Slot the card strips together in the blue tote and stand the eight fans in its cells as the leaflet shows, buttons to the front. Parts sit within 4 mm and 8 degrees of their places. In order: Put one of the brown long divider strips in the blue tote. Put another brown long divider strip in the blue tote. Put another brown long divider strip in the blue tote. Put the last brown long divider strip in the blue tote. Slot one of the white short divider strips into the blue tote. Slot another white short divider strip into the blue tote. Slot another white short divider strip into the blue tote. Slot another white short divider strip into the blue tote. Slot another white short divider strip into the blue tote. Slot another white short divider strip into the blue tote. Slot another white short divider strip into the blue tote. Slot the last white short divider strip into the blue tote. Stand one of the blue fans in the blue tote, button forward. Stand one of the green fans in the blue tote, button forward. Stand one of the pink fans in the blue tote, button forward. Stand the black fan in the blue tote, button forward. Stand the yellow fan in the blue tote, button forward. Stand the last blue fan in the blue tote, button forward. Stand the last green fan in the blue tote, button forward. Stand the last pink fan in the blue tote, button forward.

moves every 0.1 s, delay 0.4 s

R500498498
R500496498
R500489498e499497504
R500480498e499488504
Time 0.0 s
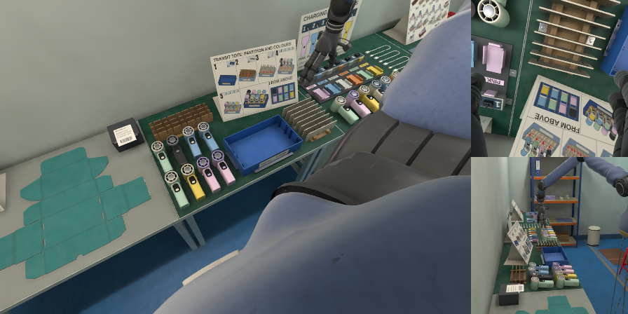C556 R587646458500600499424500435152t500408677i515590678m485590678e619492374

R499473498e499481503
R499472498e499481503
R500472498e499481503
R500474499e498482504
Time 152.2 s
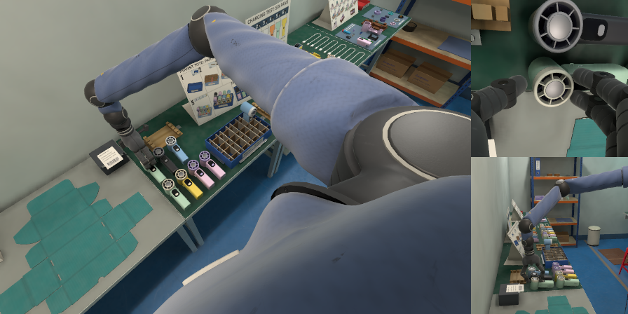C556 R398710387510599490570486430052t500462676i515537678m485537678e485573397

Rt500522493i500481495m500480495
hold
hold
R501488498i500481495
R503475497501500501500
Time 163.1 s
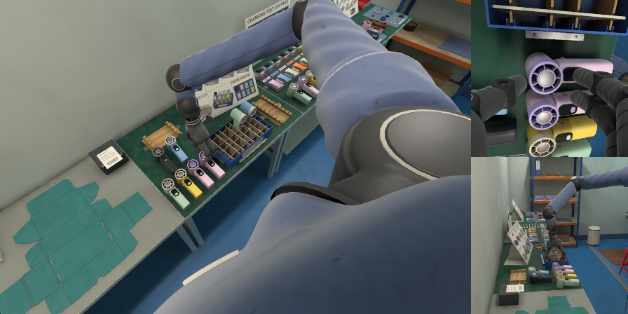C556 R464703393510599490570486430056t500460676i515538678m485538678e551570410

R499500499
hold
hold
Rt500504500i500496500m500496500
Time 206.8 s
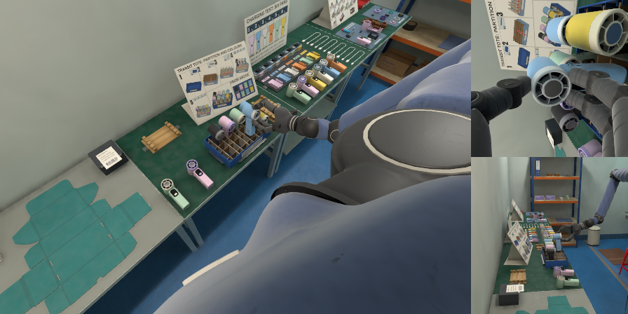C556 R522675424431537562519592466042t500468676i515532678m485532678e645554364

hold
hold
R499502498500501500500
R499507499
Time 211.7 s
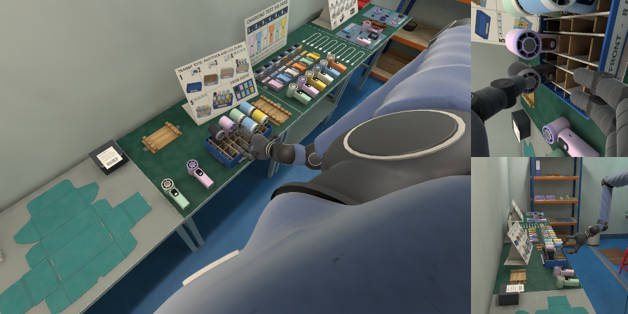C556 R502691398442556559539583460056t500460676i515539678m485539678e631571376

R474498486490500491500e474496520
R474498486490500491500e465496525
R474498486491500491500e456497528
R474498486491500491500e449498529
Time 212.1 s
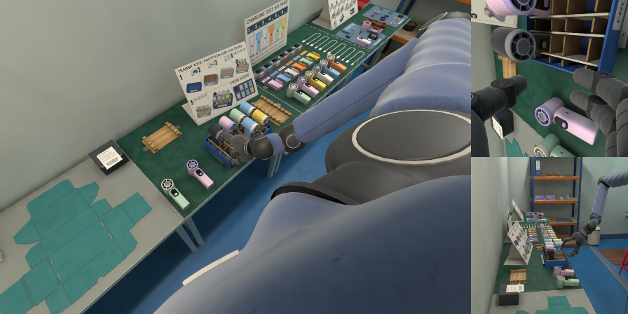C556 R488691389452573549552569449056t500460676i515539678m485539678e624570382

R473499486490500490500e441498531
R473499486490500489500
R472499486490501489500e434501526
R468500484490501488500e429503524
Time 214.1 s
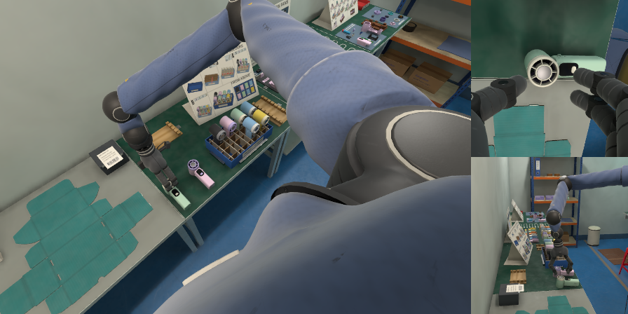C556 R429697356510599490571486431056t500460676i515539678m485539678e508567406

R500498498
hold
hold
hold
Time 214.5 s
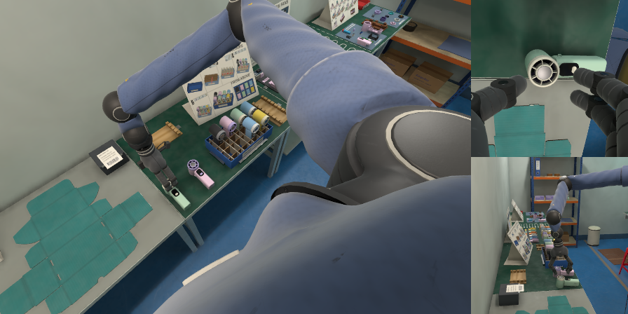C556 R429697356510599490571486431056t500460676i515539678m485539678e508567406

R500511500
R499522501
R499526502
R497521502
R498514500
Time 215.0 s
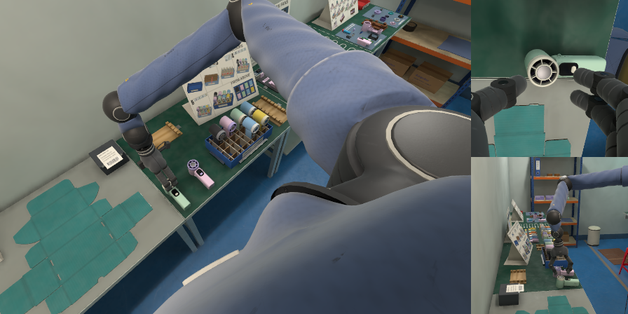C556 R429697356510599490571486431056t500460676i515539678m485539678e508567406

R499508499
R500503499
hold
hold
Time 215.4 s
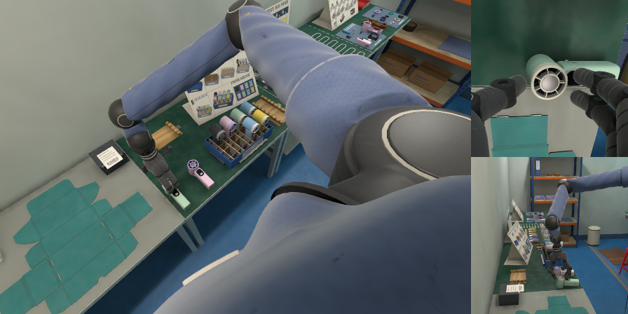C556 R428707357510599490571485431056t500460676i515539678m485539678e507573405

hold
hold
hold
hold
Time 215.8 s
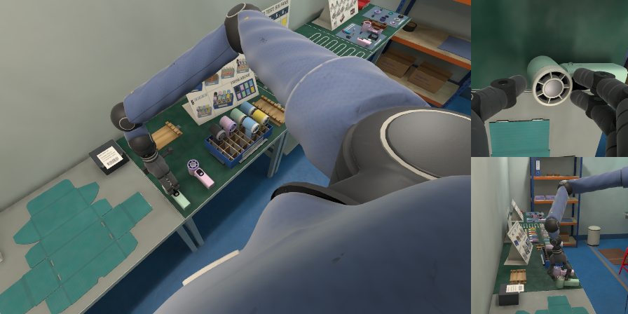C556 R428709357510599490571486431056t500460676i515539678m485539678e507575405

R501498498
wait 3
Rt500508500i500491500m500492500
Rt500502500i500498500m500498500
Rt500509498i500492498m500492498
Rt500499500i500495500m500495500
Ri500499500
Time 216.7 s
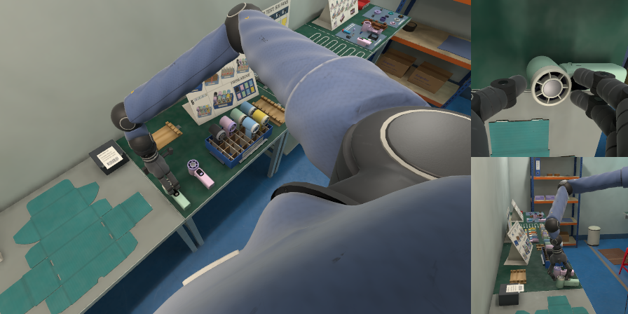C556 R428709357510599490571486431055t500461676i515538678m485538678e507575405

Rt500506499i500496499m500497499
Rt500517496i500491498m500492498
Rt500525492i500484495m500485495
hold
Rt500523492i500481495m500482495
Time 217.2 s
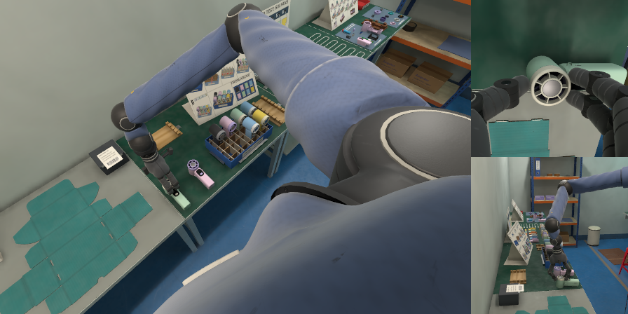C556 R428709357510599490571486431046t500464676i515532678m485532678e507575405

Rt500523493
hold
Ri500482495
R501493499
R502483501
R508471505502501502500e517480508
R519461510504501505500
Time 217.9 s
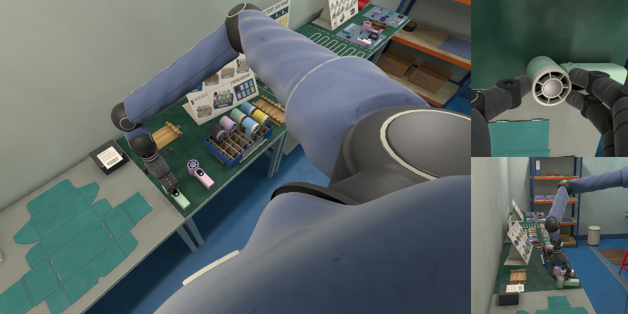C556 R428709357510599490571486431042t500467676i515532678m485531677e507575405

R530458516507501508500
R539461521510501511500
R542467524512501513500e575475509
R541473523512501514500e577478504
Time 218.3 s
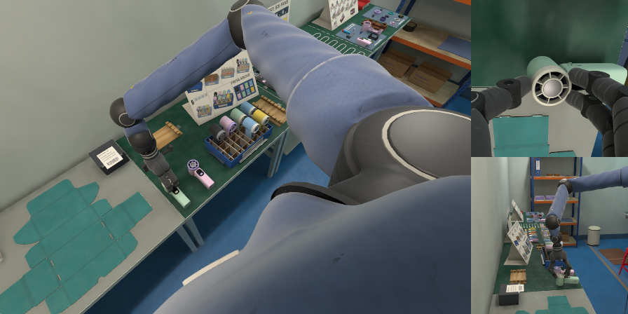C556 R430703358508599491571488430042t500467676i515532678m485531677e510571406

R538478522512501514500e580488498
R536482520511501513500e581497492
R534485518510501512500e582502488
R532487517510501512500e582505482
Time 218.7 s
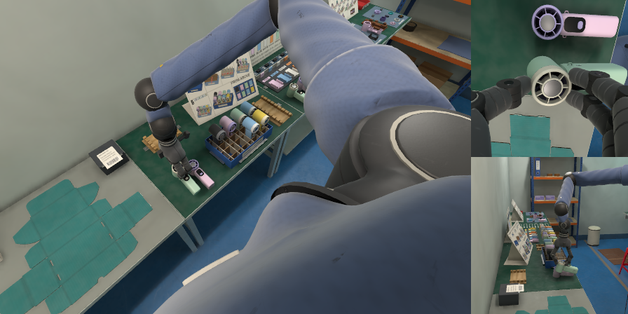C556 R444688367493600505570509429042t500467676i515532678m485531677e536560411

R531489517510501512500e585508476
R531490517510501512500e586508469
R530491516510501512500e586508464
R530491516510501512500e583506459
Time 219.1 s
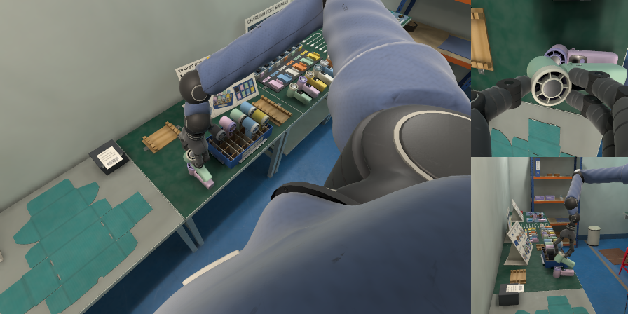C556 R458680377474594521565533432042t500467676i515532678m485531677e567556409

R530492517510501512500e577504456
R530493517510500512500e567500457
R529494517509500512500e556499460
R530494518510500513500
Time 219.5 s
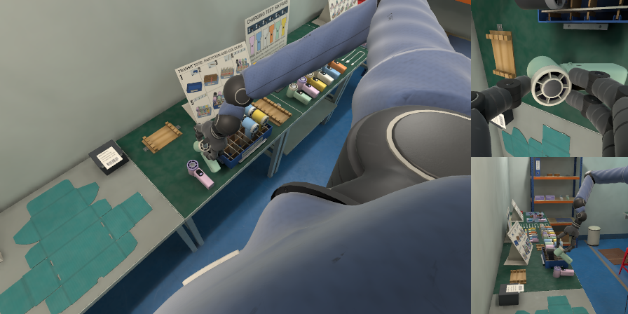C556 R470676385459585534557553437042t500467676i515532678m485531677e599559398

R534495521511501513500
R538495523512501514500
R540497525512500514500
R545501527512500514500
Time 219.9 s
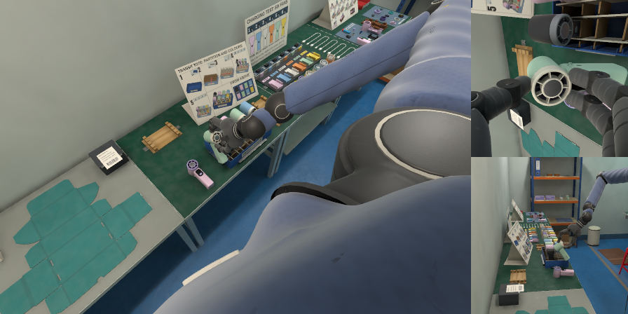C556 R481674393448572545546568444042t500468676i515532678m485531677e625560383

R542505526511501513500
R532511519509501510500
R518512511506500506500
R507506504504500503500
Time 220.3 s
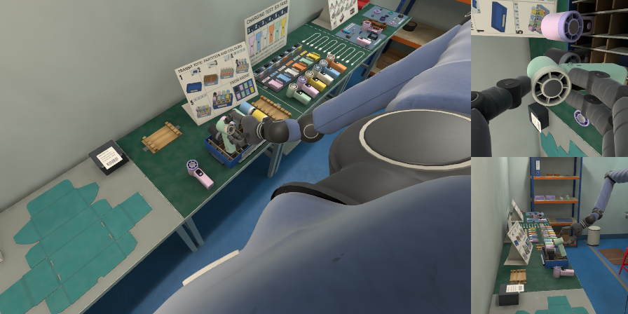C556 R496672403437555555532583454042t500468676i515532678m485531677e638558371

hold
hold
hold
R500499498
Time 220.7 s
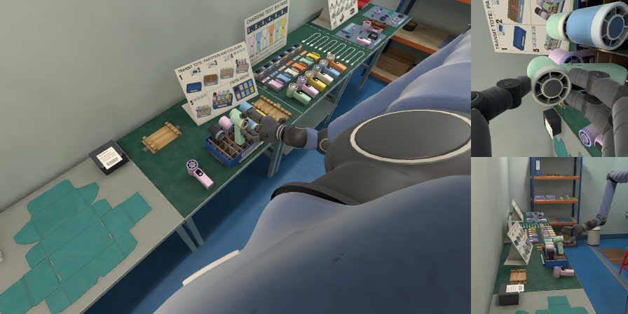C556 R509675412431539561520591464042t500468676i515532678m485531677e639560369

hold
R500499499
hold
hold
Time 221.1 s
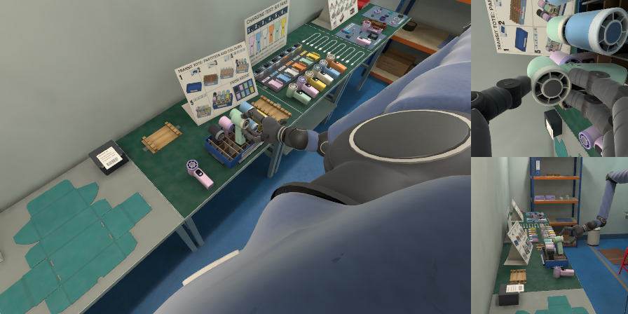C556 R510676412431537562519592466042t500468676i515532678m485531677e639561370

R499503498500501501500
R498508499501501501500
R498508501501501500500
R499504503
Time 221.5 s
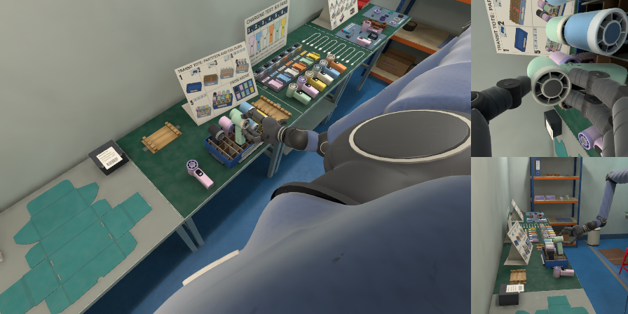C556 R510676412431537562519592466042t500468676i515532678m485531677e639561370

R500502501501500500500
R500503498503500500500
R500505493506500500500
R500508489508500500500
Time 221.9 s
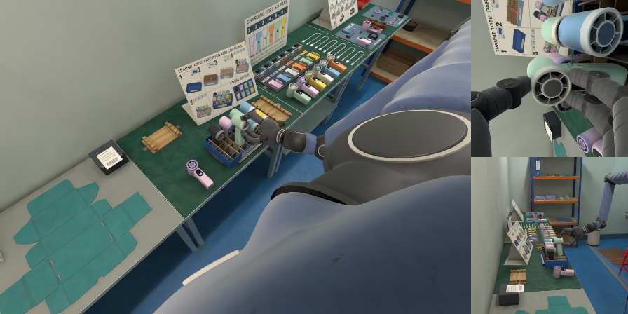C556 R510679413431537563518592466042t500468676i515532678m485531677e636563372

R499514486510500501500
R500520485511501501500e477540510
R500523489508501500500e483537504
R500521494e491527499
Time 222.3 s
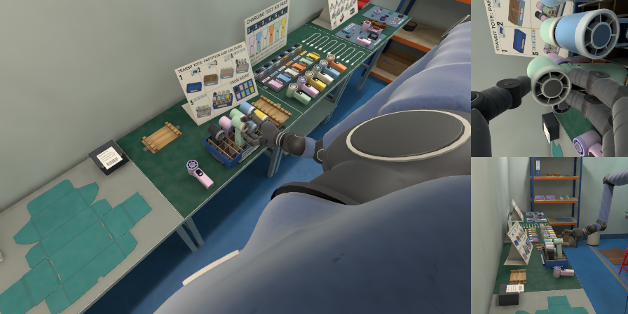C556 R510681412431533565518594471042t500468676i515532678m485531677e634566374

R500515498
R499511498
R500505499
hold
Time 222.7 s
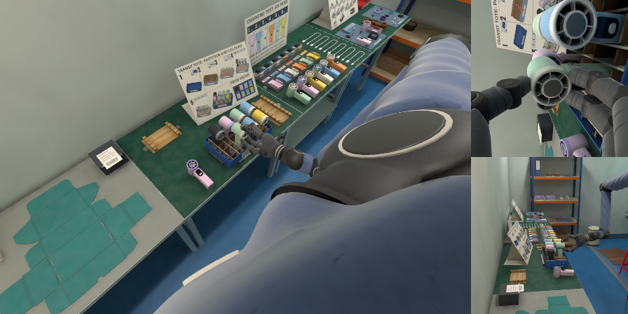C556 R510690408431526568518597482042t500468676i515532678m485531677e626580377

hold
R500498499500500500500
hold
hold
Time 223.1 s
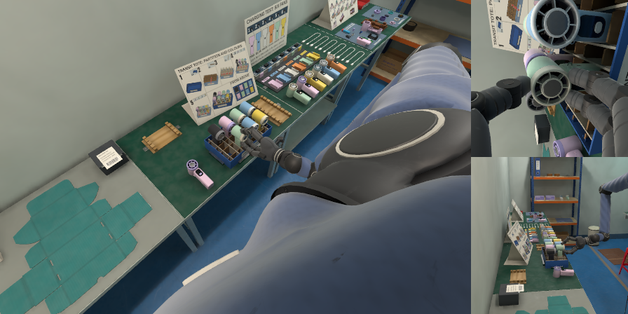C556 R510694408431525569518597483042t500467676i515532678m485531677e624585377

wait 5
Rt500522493i500483496m500484496
Rt500511497i500492498m500492498
Rt500499500i500500501m500500501
Rt500498500i500502500m500501500
Rt500497500i500503500m500503500
Rt500497500i500504500m500504500
Rt500496500i500504500m500505500
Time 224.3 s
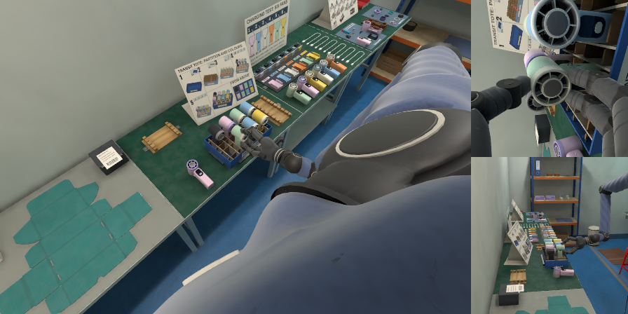C556 R510694408431525568517597482043t500466676i515532678m485532678e624585377

hold
Ri500502500
hold
Rt500499500i500501500m500501500
R502498496
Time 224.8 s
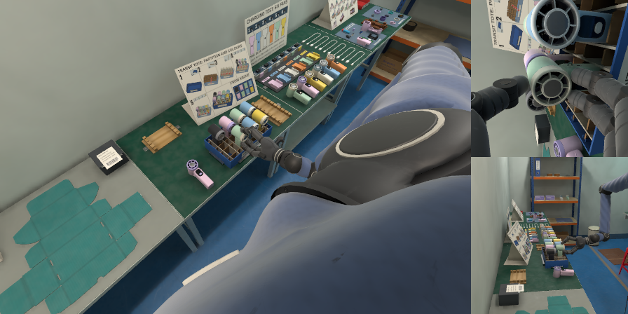C556 R510694408431525568517597482051t500463676i515536678m485536678e624585377

R506498492
R505496486498500497500
R499492479494500494500
R485489476489500490500
R469490476485500485500
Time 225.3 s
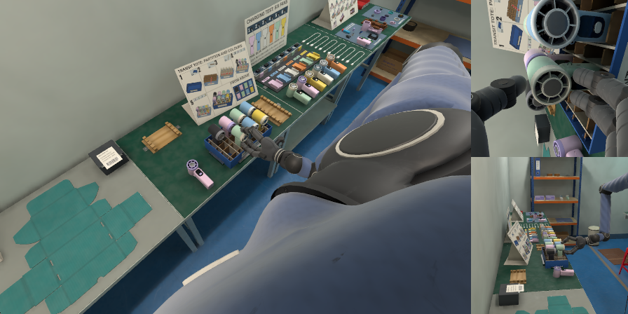C556 R510694407431525568518597482055t500460676i515538678m485538678e624585377

R464492480484499484500
R468494485485499485500
R475496489487499487500
R476496490488499488500
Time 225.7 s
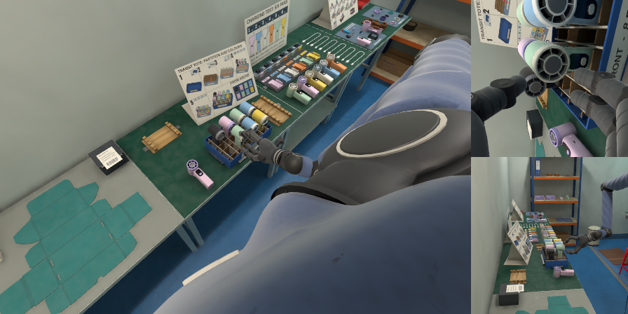C556 R507691400435539565527592472056t500460676i515538678m485538678e628579376

R478497491488499489500
R480497493489499490500e488487512
R481497494490499490500
R481498494490500490500
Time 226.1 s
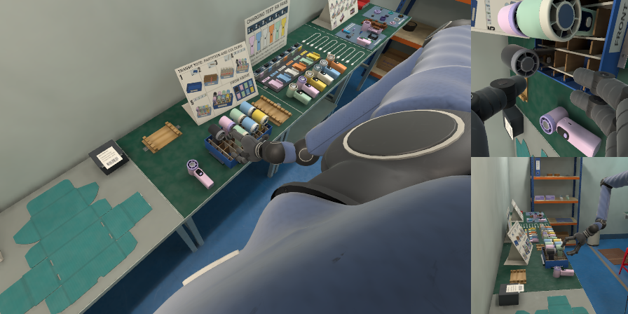C556 R495691393445563555545578456056t500460676i515538678m485538678e629572378

R481498494489500490500
R480499495489500489500
R480498496489500488500
R480499495489500488500
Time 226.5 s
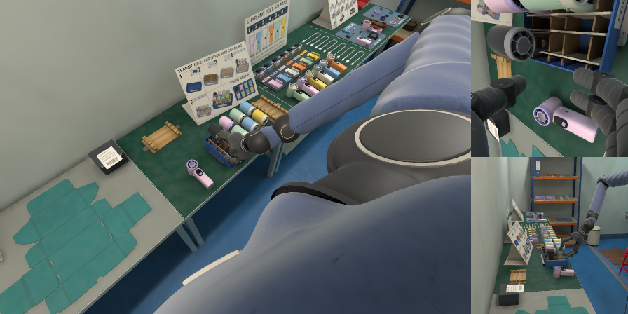C556 R487690390454577545555564446056t500460676i515538678m485538678e623568383

R479499494489500488500
R474500493487500486500
R468500492485501484500
R463502492484501482500
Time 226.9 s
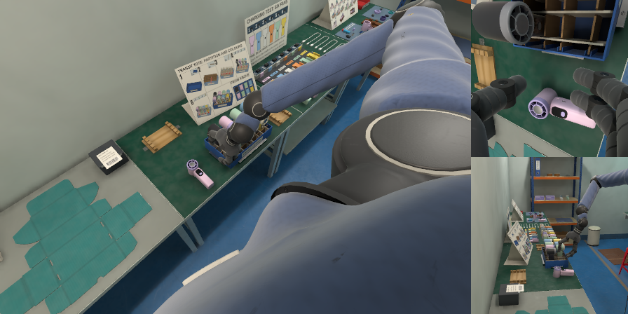C556 R480691388465588533563548439056t500460676i515538678m485538678e609568392

R460503491484501482500
R459505490484500482500
R463508490485500484500e421502509
R470511491488500487500e431497505
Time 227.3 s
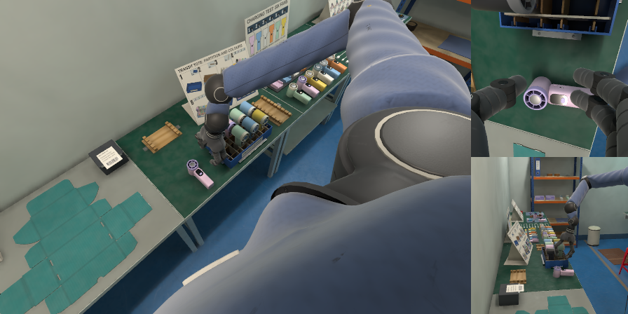C556 R470692385482597516569524432056t500460676i515538678m485539678e584568403

R481508494493501492500e455496502
hold
R499499498
hold
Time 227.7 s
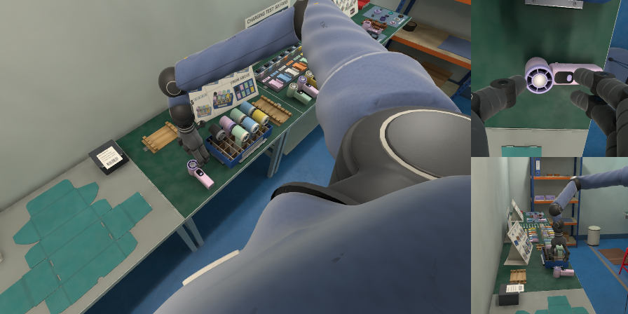C556 R456696381505600494571492430056t500460676i515538678m485538678e551569409

hold
hold
hold
hold
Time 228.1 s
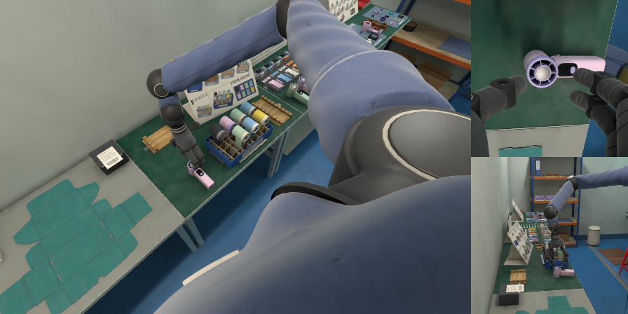C556 R453697380510599490570486430056t500460676i515538678m485538678e540568410

R500498499
hold
hold
hold
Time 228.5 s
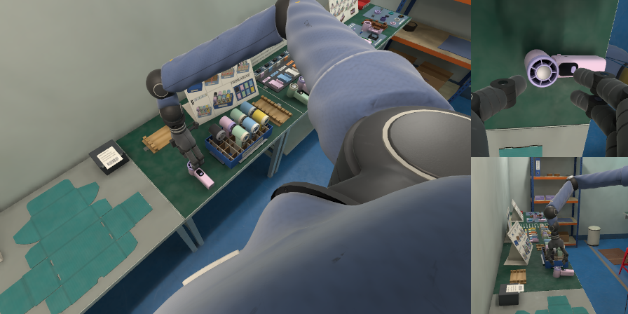C556 R452697380510599490570486430056t500460676i515538678m485538678e539568410

R499511501
R498522502
R498525502
R498520501
R499514500
R499509499
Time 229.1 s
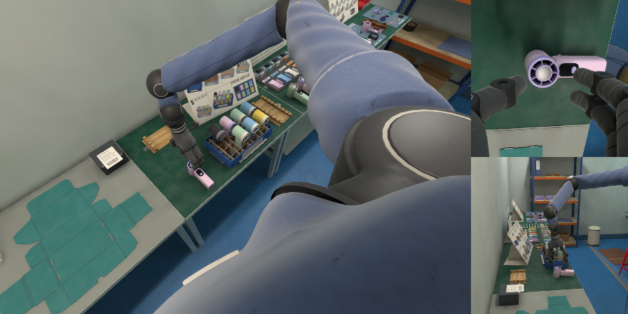C556 R452699380510599490570486430056t500460676i515538678m485538678e539569410

R499503499
hold
hold
hold
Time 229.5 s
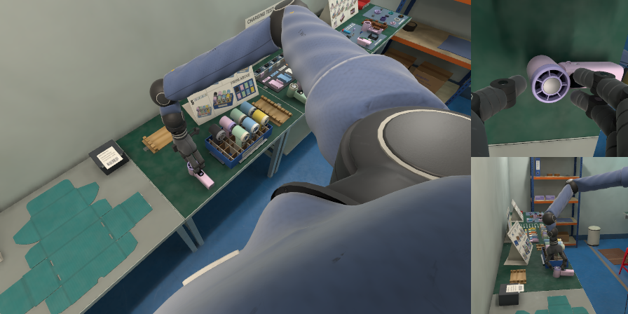C556 R452708381510599490570485430056t500460676i515538678m485538678e537574409

hold
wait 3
Rt500508500i500492500m500492500
Rt500502500i500498500m500499500
Rt500509499i500493499m500493499
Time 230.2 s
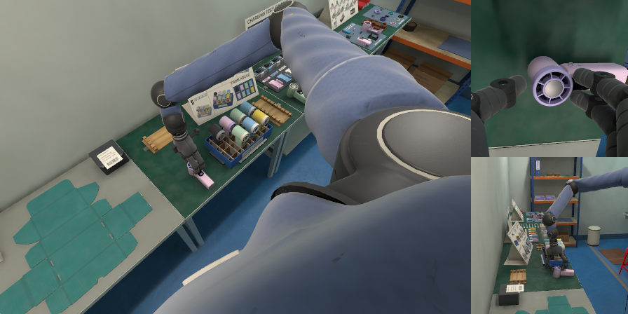C556 R451709382510599490570486430056t500460676i515538678m485538678e537575409

Rt500504500i500501500m500495500
Ri500501500m500495500
Rt500504499i500495499m500497499
Rt500513496i500488497m500490497
Rt500522492i500481495m500483495
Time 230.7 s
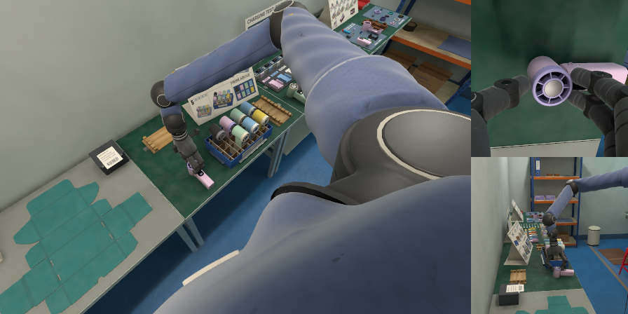C556 R451709382510599490570486430046t500466676i515534678m485534678e537575409

Rm500483495
Rt500522493i500482496m500482496
Rm500482495
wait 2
R503487497
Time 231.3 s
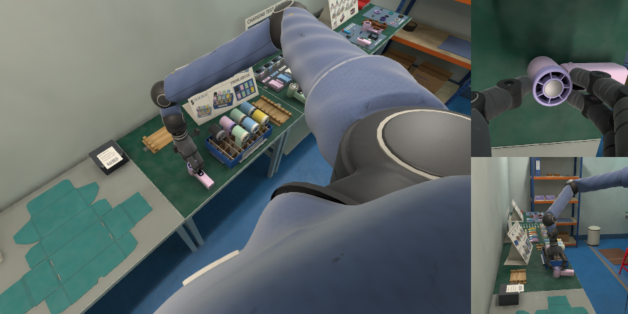C556 R451709382510599490570486430042t500468676i515533678m485532678e537575409

R508475495501500501500e513486503
R515462494506500506500e536478504
R523456494510501512500e558474502
R527456497514501517500e573473498
R528462500515501518500e578481492
R526469502515502518500e580491486
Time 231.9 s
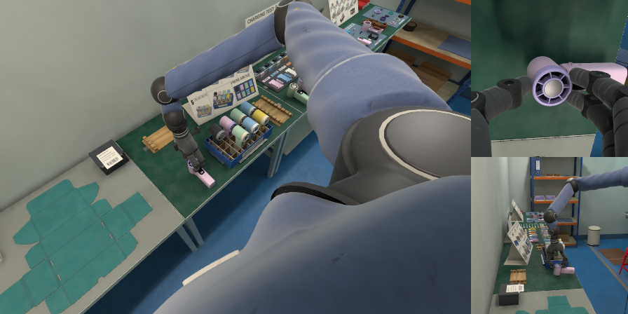C556 R453703380508599492571488430042t500468676i515533678m485532678e539572409

R524475504514502517500e579498480
R524479505514501517500e581500473
R522482505512501515500e576503469
R520486505511501513500e571505468
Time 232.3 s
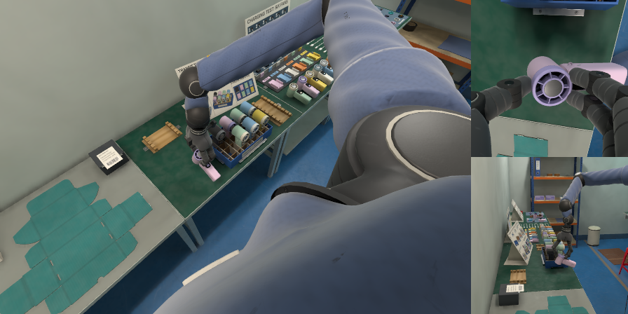C556 R463686381484598512569520430042t500468676i515533678m485532678e566562409

R518489505510501512500e566503467
R518490505510501512500
R518491505509500512500
R518493507509500512500
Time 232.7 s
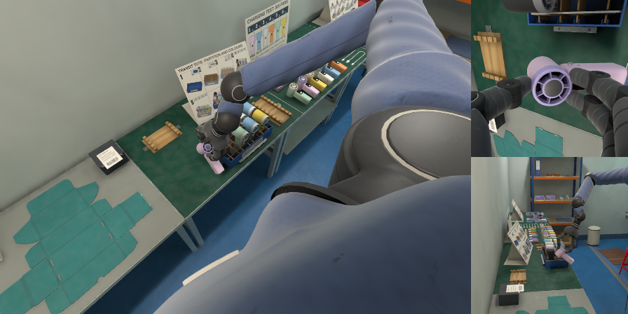C556 R472678384464588530559547435042t500468676i515533678m485532678e596562400

R518494508509500512500
R518494508509500511500
R518495508510500511500
R521498511511501512500
